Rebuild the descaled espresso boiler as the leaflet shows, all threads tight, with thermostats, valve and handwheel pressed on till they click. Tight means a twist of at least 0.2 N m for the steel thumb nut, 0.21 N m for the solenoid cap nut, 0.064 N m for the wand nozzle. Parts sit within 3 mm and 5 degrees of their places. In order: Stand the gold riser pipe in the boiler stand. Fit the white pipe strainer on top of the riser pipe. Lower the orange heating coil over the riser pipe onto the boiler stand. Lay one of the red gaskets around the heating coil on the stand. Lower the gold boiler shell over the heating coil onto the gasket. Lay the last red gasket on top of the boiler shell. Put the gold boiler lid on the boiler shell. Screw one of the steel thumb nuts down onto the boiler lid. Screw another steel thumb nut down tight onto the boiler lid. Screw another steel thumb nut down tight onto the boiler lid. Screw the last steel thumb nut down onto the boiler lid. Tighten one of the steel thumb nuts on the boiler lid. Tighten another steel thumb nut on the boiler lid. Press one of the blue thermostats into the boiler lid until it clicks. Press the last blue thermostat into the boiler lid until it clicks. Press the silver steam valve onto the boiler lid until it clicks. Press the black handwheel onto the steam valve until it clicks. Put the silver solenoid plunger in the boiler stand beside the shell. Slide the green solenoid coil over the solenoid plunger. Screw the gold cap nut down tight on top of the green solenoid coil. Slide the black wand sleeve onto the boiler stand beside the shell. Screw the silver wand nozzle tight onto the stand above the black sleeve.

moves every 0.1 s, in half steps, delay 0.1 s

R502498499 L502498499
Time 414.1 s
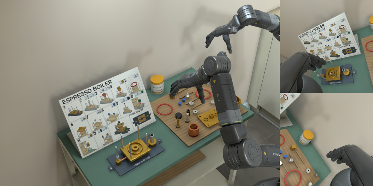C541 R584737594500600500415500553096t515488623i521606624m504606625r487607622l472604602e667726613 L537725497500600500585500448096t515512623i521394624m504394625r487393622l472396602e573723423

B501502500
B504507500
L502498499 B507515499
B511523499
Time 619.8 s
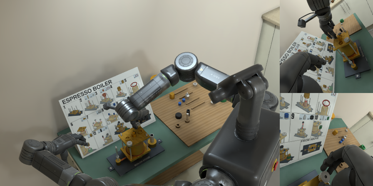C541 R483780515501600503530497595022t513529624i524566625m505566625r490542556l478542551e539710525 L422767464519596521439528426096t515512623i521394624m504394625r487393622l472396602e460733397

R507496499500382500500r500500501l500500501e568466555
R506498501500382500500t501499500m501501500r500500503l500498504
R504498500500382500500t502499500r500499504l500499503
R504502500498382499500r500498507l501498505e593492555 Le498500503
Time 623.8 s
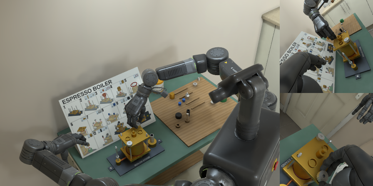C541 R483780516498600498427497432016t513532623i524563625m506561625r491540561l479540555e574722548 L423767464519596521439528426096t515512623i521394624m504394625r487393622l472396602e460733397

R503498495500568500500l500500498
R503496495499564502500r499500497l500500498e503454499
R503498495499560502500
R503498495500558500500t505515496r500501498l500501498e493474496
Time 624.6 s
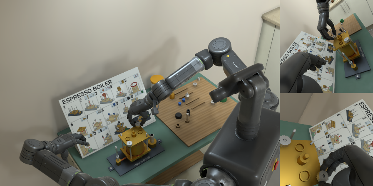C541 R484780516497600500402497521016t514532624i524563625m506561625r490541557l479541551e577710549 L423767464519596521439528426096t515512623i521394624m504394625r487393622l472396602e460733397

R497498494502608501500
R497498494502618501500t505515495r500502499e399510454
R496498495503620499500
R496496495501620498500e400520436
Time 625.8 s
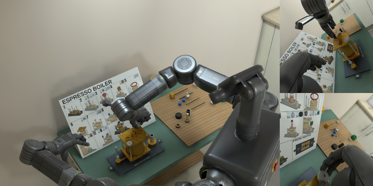C541 R484780515502600503555496583016t513532623i523564625m506562625r490543556l478542551e537712523 L423767464519596521439528426096t515512623i521394624m504394625r487393622l472396602e459733397

hold
hold
Rt505511497i499493498m500495498
R498496503500496500500t502504499i500497499m500498499
R499496502500482500500t500499500i500501500m500501500
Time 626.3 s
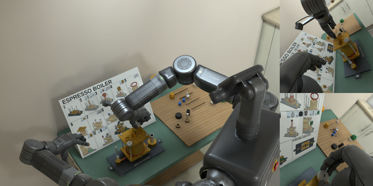C541 R484780514502600503555496583016t514532623i523564625m506562625r490543556l478542551e537712522 L423767464519596521439528426096t515512623i521394624m504394625r487393622l472396602e459733397

R499496502501464503500t500499500i500501500m500501500e512480511
R499496502501432503500t500498500i500502500m500502500
R502496501500402500500t500498500i500502500m500502500
R503498499500386500500i500501500e560466552
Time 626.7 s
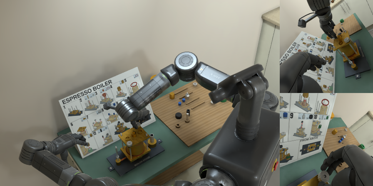C541 R483780515501600503532497595021t514530624i523566625m506565625r490543556l478542551e540709526 L422767464519596521439528426096t515512623i521394624m504394625r487393622l472396602e460733397

R503496502500384500500i500499500
R504498500500384500500i500499500e582474558
R506498501499384502500
R506498501499384502500e593490551
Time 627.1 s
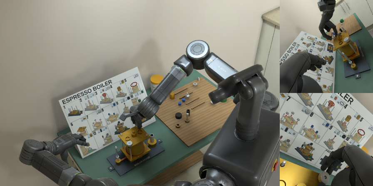C541 R483780515499600503452497588023t514528624i523566625m506566625r490543556l478542551e553703537 L422767464519596521439528426096t515512623i521394624m504394625r487393622l472396602e460733397

R505498503499384502500
R502496501499400502500e568488527
R501496503499416502500m500501500r500499501l500500501
R502498501500424500500t501499500r500499502l500499501e515466497
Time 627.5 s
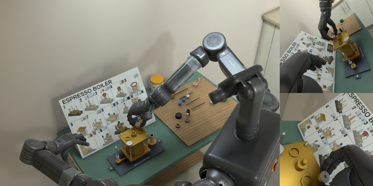C541 R484781515497600501404497528023t514528624i523566625m506566625r490543556l478542551e571700545 L423767464519596521439528426096t515512623i521394624m504394625r487393622l472396602e459734397

R502498501500436500500m500501500l500499501
R499494502499450502500r500499502l500500501
R499498502499456502500i500501500r500498503l500500503
R497496501501458503500t500499501m500501500r500497504l501499503e513546517
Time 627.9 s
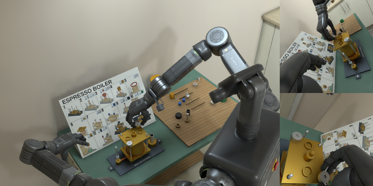C541 R484781515497600499402497483024t515528624i523566625m506567625r490542558l478541552e573694545 L423767464519596521439528426096t515512623i521394624m504394625r487393622l472396602e460733397

R501498498500458500500r500499505l501497504
R504500500500452500500r500501504l501498503e518588522
R503498499500438500500r500501503l500500504e504604514
R502498501500426500500r500500502e487606502
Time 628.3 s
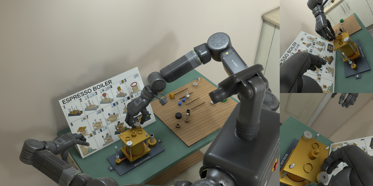C541 R483780515497600499411497454026t515526625i523567625m506568625r490540563l479539556e576706548 L423767464519596521439528426096t515512623i521394624m504394625r487393622l472396602e460733397

R500498500500416500500r500500502l500500502e464592486
R500498500499400502500
R501498498499388502500
R499496497502382501500
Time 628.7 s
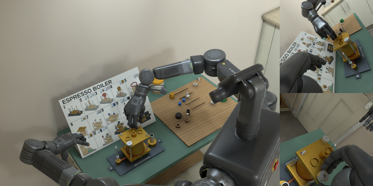C541 R484781516499600497452497412026t515526625i523567625m506568625r490540566l478539559e569724546 L423767464519596521439528426096t515512623i521394624m504394625r487393622l472396602e460733397

R500496496502398501500
R500496496500442500500
hold
R503496502
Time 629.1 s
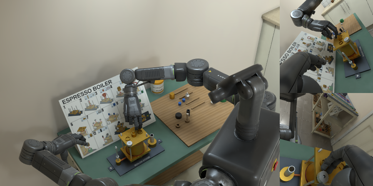C541 R483781515500600495516495401026t515526625i523567625m506568625r490540566l478539559e551727536 L422767464519596521439528426096t515512623i521394624m504394625r487393622l472396602e460733397

R503496502503500499500
Re495490497
hold
hold
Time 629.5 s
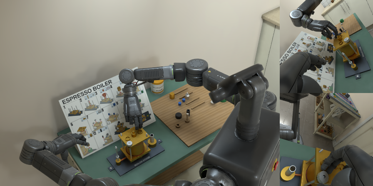C541 R483780515501600496517496402026t515526625i523567625m506568625r490540566l478539559e551726535 L423767464519596521439528426096t515512623i521394624m504394625r487393622l472396602e460733397

R503498499t500503500i500499500m500498500
Rt500506500i500496500m500495500
R503498499500502500500
R503498499500504500500t500501500i500496500m500495500
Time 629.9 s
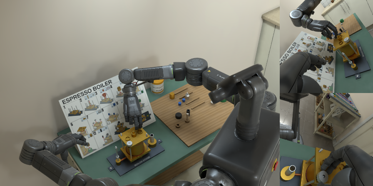C541 R483780515501600497517496402023t515529625i523566625m506566625r490540566l478539559e551725536 L422767464519596521439528426096t515512623i521394624m504394625r487393622l472396602e460733397

R503498499500510500500t500503499i500499500m500499500
R503498499500522500500t501510497i500497499m500497498r500500499l501500499
R503500499502558501500t502517495i499495498m500494497r500500497l501500497
R504500500502594501500t503519494i499492497m500492496e591498554
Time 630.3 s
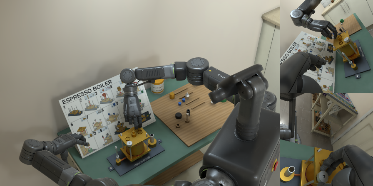C541 R483780515501600497509496400019t514530625i524564625m506564626r490540566l478539559e553726537 L422767464519596521439528426096t515512623i521394624m504394625r487393622l472396602e460733397

R505498498499610502500m500493497r500500497l501500497
R505498498499608502500r500500497l501501498
R504498498499594502500l501501498e569464528
R502496497499582502500r500500497l500500498
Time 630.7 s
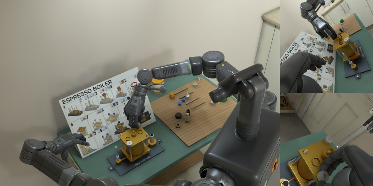C541 R484781516499600498442497418017t514532624i524564625m506563625r490540562l479539556e572724547 L423767464519596521439528426096t515512623i521394624m504394625r487393622l472396602e460733397

R502498497500574500500
R500498496500568500500r500501497l500500498e514450503
R500498496500566500500e506462501
R500498496500564500500e502494501
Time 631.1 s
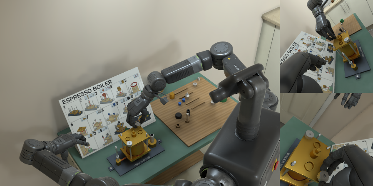C541 R484781515497600499409497460017t513532624i524563625m506563625r490540559l479539553e579715550 L423767464519596521439528426096t515512623i521394624m504394625r487393622l472396602e460733397

R500498496500562500500t505517495r499501498l500501499
R500498496500570500500
R499498497500580500500
R499498497500592500500t506516495m500492497r500502499l500501499
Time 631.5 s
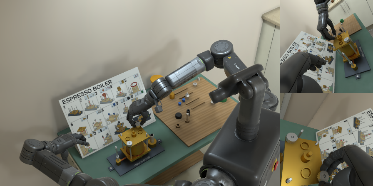C541 R484781515497600500400497504016t513532624i524563625m506563625r490542557l479541552e579714550 L423767464519596521439528426096t515512623i521394624m504394625r487393622l472396602e460733397

R498498496501602498500e425512474
R498498496503614499500
R497498498503620499500
R497498498503620499500e395522438
